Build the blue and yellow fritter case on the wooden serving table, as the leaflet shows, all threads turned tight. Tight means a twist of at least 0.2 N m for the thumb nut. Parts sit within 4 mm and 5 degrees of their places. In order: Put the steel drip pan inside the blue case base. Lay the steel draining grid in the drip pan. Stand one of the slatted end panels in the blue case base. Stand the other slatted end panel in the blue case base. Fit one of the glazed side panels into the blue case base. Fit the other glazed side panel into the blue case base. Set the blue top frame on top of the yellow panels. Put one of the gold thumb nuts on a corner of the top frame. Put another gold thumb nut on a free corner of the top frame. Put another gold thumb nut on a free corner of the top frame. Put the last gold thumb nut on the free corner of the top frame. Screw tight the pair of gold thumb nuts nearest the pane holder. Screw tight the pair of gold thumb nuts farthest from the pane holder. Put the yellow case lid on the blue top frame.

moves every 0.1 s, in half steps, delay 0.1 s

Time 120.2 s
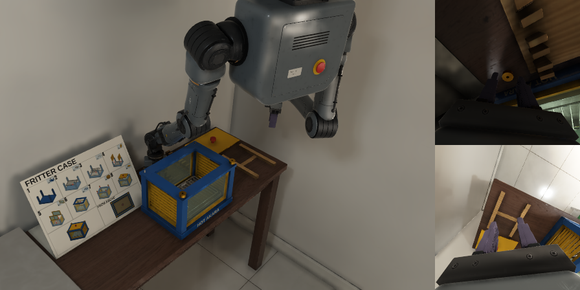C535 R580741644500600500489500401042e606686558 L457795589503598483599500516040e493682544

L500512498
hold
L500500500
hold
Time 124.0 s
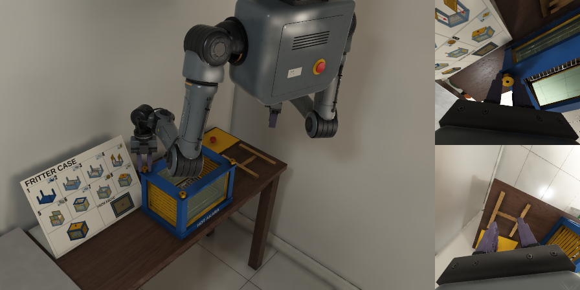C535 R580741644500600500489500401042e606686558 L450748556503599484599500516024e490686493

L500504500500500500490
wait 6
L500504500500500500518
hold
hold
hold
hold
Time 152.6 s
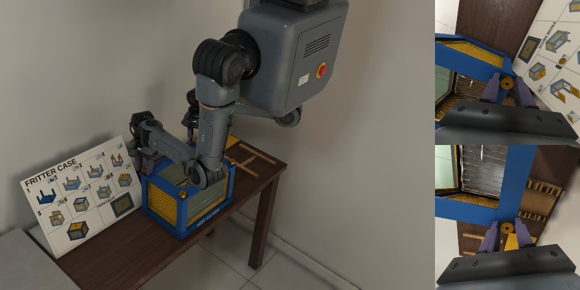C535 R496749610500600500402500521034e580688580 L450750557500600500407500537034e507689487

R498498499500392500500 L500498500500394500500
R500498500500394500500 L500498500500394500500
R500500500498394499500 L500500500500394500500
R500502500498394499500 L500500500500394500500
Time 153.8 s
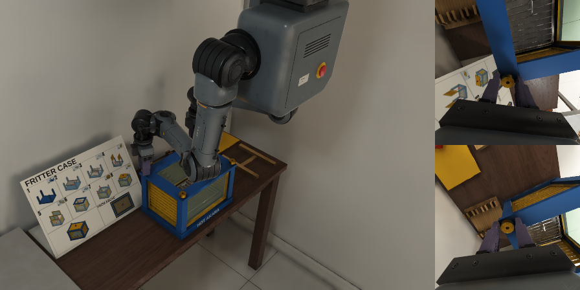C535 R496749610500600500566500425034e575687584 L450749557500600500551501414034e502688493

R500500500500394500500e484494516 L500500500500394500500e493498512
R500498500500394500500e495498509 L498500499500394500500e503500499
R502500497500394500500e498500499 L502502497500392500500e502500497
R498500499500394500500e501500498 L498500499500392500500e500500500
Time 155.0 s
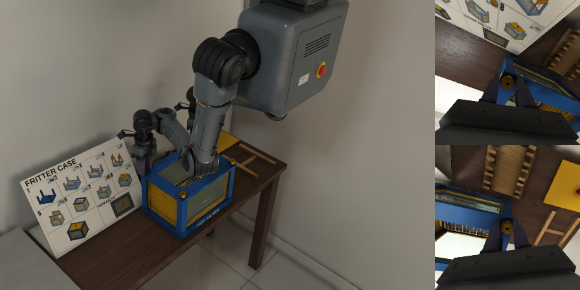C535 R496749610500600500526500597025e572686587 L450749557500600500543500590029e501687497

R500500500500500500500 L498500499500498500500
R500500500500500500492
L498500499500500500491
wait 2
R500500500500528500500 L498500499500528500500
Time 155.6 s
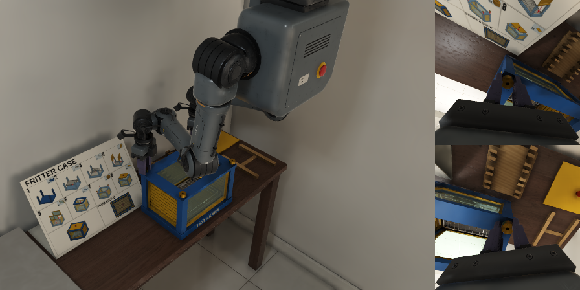C535 R496749610500600500525500597024e572686587 L450749557500600500541500591025e501687497

R500500500500558500500 L498500499500558500500
R500500500500582500500 L498500499500582500500
R500500500500598500500 L498500499500600500500
R500500500500606500500 L498500499500608500500
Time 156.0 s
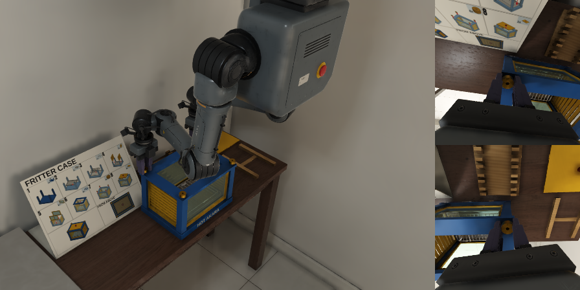C535 R496749610500600500560500580024e574687585 L450749557500600500573500569025e502688494

R501500498500608500500 L498500499500610500500
R499500497500608500500 L498500499500610500500
R499500497500606500500 L498500499500610500500
R498500499500606500500 L498500499500610500500
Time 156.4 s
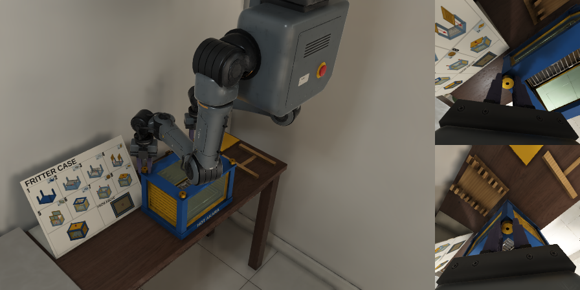C535 R496749610500600500600500510024e578688582 L450749557500600500600500493025e504688489

R498500499500608500500 L497500498500610500500
R498500499500608500500 L497500498500608500500
R497500498500608500500 L497500498500608500500
R497498498500606500500 L497500498500610500500
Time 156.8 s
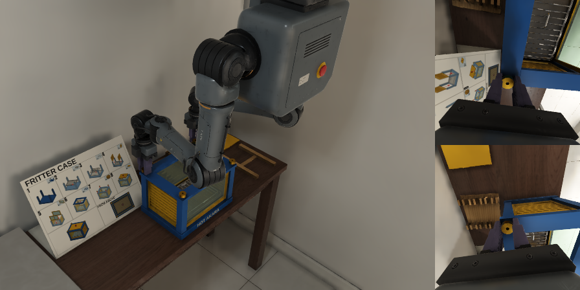C535 R496749610500600500574500433024e581688580 L450749557500600500563500422025e506689487

R497498498500606500500 L497500498500610500500
R496498500500608500500 L497500498500608500500
R496498500500608500500 L497500498500610500500
R496498500499606502500 L496500500500610500500
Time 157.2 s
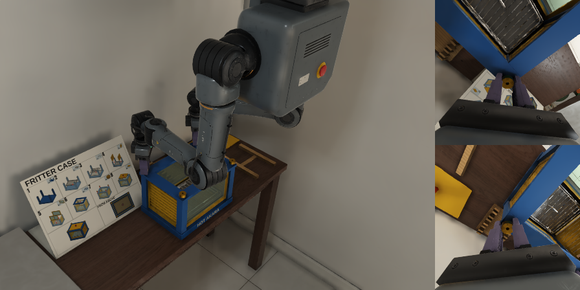C535 R496749610501600500501500400024e581688580 L450749557500600500485500401025e507689487

R496498500499606502500 L496500500500608500500
R496498502500606500500 L496500500500608500500
R496498502500606500500 L497498501500610500500
R496498502500608500500 L497498501500610500500
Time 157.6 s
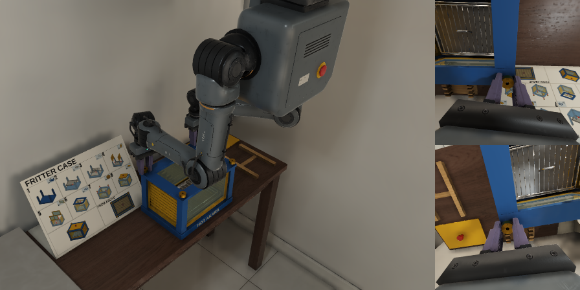C535 R496750610500600500427500431024e579688580 L450750557500600500417500444025e506689488

R496498502502608501500 L497498501500610500500
R496498502502606501500e471496502 L497498501500608500500e480498519
R498498503500606500500 L497498501500608500500
R498498503500608500500 L497498501500610500500
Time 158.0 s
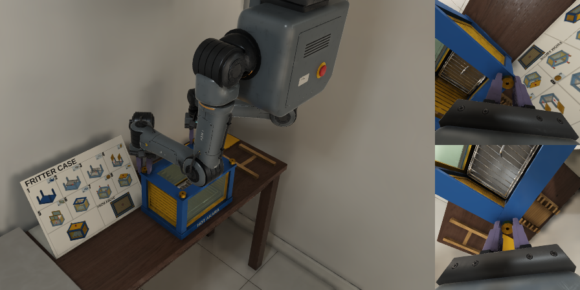C535 R496750610500600500400500507024e575687580 L450750557500600500403500524025e503688491

R499498502500608500500e476494498 L497498501500610500500
R499498502500606500500e487496499 L498498499500610500500e485496510
R499498502500606500500e496498502 L498498499500610500500e495498504
R499498502500608500500e500500504 L498498499500610500500e499500502
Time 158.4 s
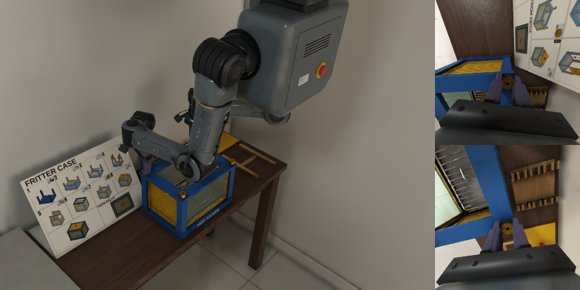C535 R496750610500600500438500578024e569686579 L450750557500600500452500588025e499688494

R499498502500608500500e501500505 L498498499500610500500e502500501
R500498500500606500500e503500506 L498498499500610500500e503500499
R500498500500606500500e503500506 L498498499500608500500e502500501
R500498500500606500500e499500506 L498498499500608500500e499500502
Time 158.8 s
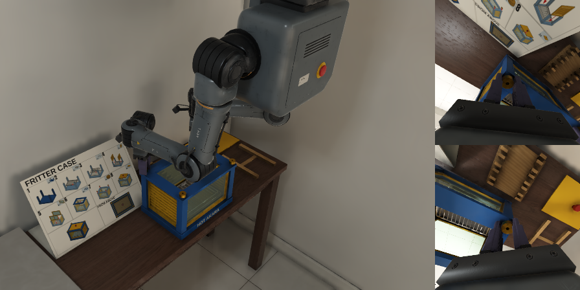C535 R496750610500600500516500599024e570686579 L450750557500600500533500595025e499688494

R500498500498602499510e493498505 L498498499500604500510e502500501
R500498500498576499500 L498498499500580500509
R498498499500548500500e495498501 L498498499500550500500e502500501
R498498499500522500500 L498498499500524500500
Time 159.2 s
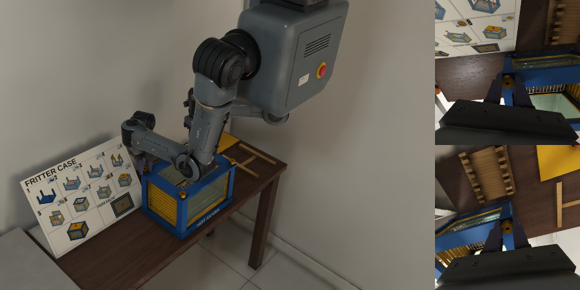C535 R496750610500600500578500563024e568686579 L450750557500600500587500549025e498688494

hold
R500500500500500500500 L500500500500502500500
R501500498
hold
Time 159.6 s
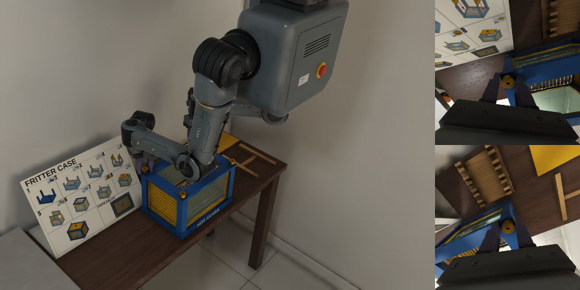C535 R496749610500600500584500555034e568686579 L450749557500600500592500540034e499688494

hold
hold
R500500500500472500500 L500500500500474500500
R500500500500442500500 L500500500500442500500
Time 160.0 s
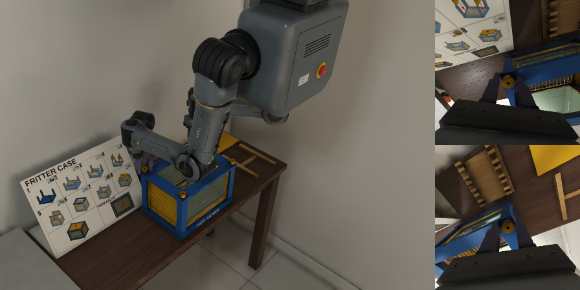C535 R496749610500600500582500557034e568686579 L450749557500600500591500542034e499688494

R502500501500420500500 L503500499500418500500
R499500502500402500500 L502500501500402500500
R500500500500394500500 L500500500500396500500
R500500500500394500500 L500500500500394500500
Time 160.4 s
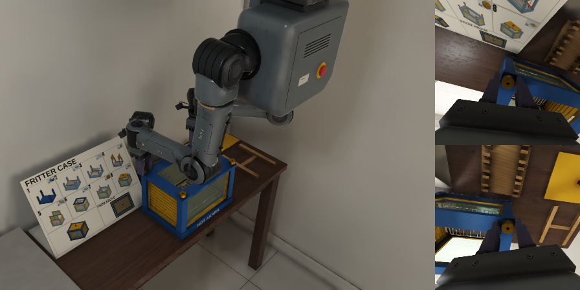C535 R495749610500600500529500596034e573687581 L450749557500600500545500589034e503688492

R500500500499394502500 L500500500500394500500
R500500500499394502500 L500500500499392502500
R502500501500394500500 L500500500499392502500
R500500500500394500500 L500500500500394500500
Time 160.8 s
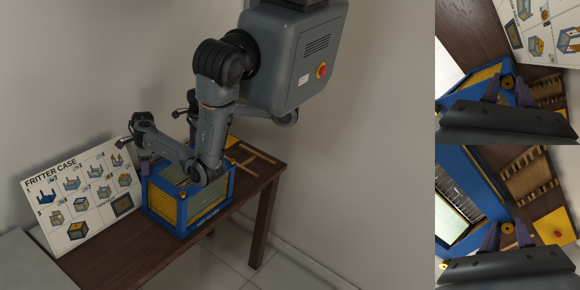C535 R496749610500600500449500586034e578688580 L450749557500600500464500593034e506689489

R500498500499394502500 L500500500500394500500
R500500500499392502500 L500500500499394502500
R500500500500394500500 L500500500499394502500
R498498499500394500500 L497498501500394500500
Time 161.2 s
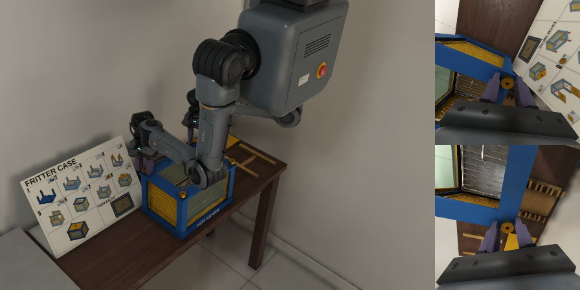C535 R496749610500600500402500520034e581688580 L450750557500600500407500537034e507689487

R500500500500394500500 L500500500500394500500
R500500500500394500500 L500500500500394500500
R500500500500392500500 L500500500500392500500
R498500499500394500500 L500500500500392500500
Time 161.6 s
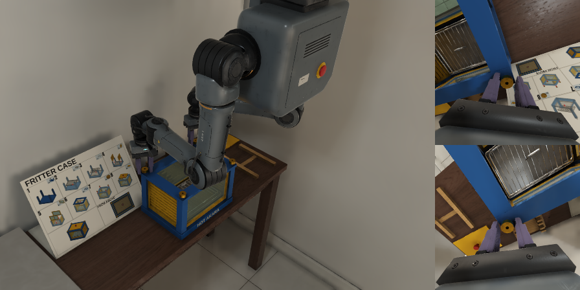C535 R496749610500600500419500441034e581688580 L450749557500600500410500457034e507689487

R500500500498394499500 L500500500500394500500
R500500500498394499500 L500500500500394500500
R499500502500394500500 L500500500498394499500
R500500500500394500500e480496514 L500500500498394499500e483498522
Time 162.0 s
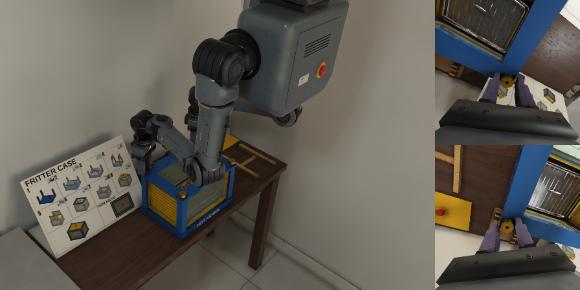C535 R496749610500600500488500401034e579688581 L450749557500600501471501404034e506689488

R500500500500394500500 L497500501500394500500
R499500502500392500500 L499500502500394500500
R501500498498392499500 L503500499498394499500
R500500500498394499500 L501500498498392499500
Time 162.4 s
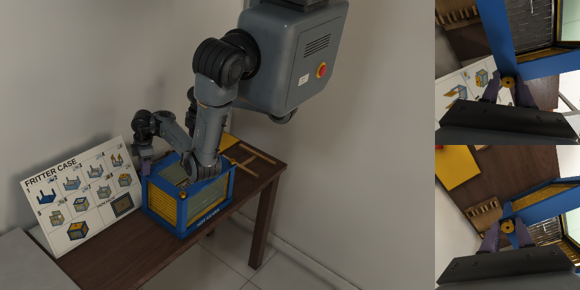C535 R496749610500600500566500425034e575687584 L450749557500600501551500414034e503688493

R500500500500394500500e484494516 L498500499500394500500e492498509
R500500500500394500500e493498508 L500500500500394500500e498500496
R501500498500394500500e498500499 L501500498498394499500e499500495
R498500499500394500500e501500498 L500500500498392499500e498498499
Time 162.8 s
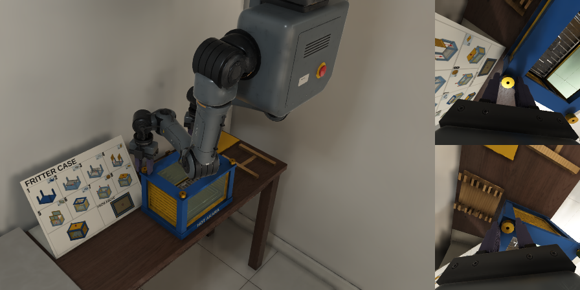C535 R496749610500600500600500497034e572687587 L450749557500600500598500479034e501688496

R499500502500394500500e501500498 L500500500500392500500e499498502
R500500500500392500500e499500502 L500500500499392502500e502500501
R500500500500392500500e499498502 L500500500499392502500e501500498
R500500500500398500484e500500500 L500500500500398500485e499500502
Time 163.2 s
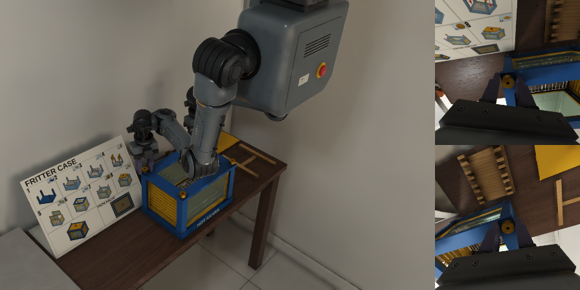C535 R496749610500600500570500571034e572686587 L450749557500600500581500558034e501688496

R500500500500422500500e501500498 L500500500500424500500
R500500500500452500500 L500500500500452500500e498500503
R500500500500478500500 L499500502500478500500
L500500500500494500500
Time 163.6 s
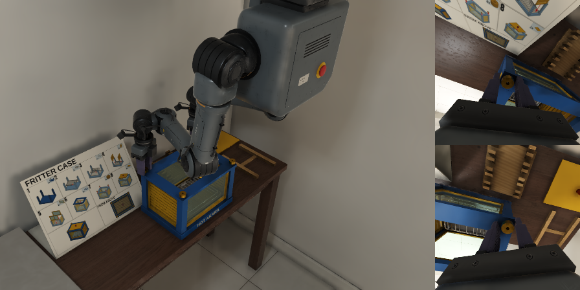C535 R496749610500600500526500596030e572686587 L450749557500600500543500590027e501687497

hold
hold
R500500500500500500493 L498500499500500500491
R500500500500500500504
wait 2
R500500500500528500500 L498500499500528500500
R500500500500556500500 L498500499500558500500
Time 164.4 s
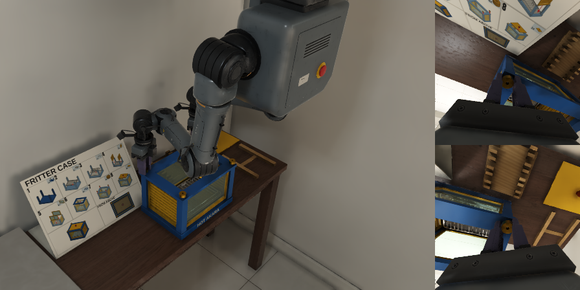C535 R496749610500600500525500597023e572686588 L450749557500600500542500591025e501687497

R500500500500578500500 L498500499500580500500
R500500500500594500500 L498500499500594500500
R500498500500600500500 L498500499500600500500
R500498500500602500500 L498500499500602500500
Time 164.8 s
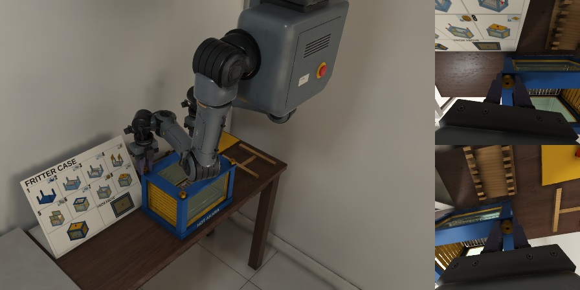C535 R496749610500600500574500568023e575687584 L450749557500600500584500554025e502688493

R498498499500602500500 L498498499500604500500
R498498499500600500500 L498498499500604500500
R498498499500600500500 L497498498500602500500
R498498499500600500500 L497498498500602500500
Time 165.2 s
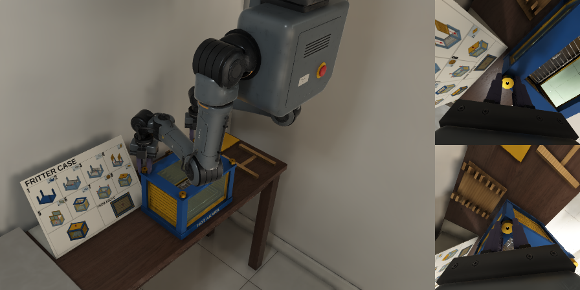C535 R496749610500600500600500496023e578688581 L450750557500600500598500480025e504689489

R498498499500600500500 L497498498500604500500
R498498499500600500500 L497498498500604500500
R498498499500600500500 L497498498500602500500
R498498499500600500500 L497498498500602500500
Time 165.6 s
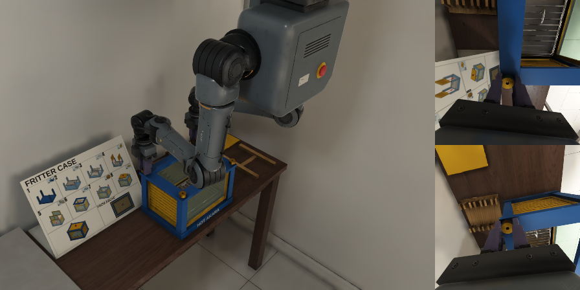C535 R496750610500600500568500427023e581688580 L450750557500600500555500416025e506689487

R497498501500600500500 L497498498500602500500
R497498501500600500500 L497498498500602500500
R497498501500600500500 L496498500500602500500
R497498501500602500500 L496498500500604500500
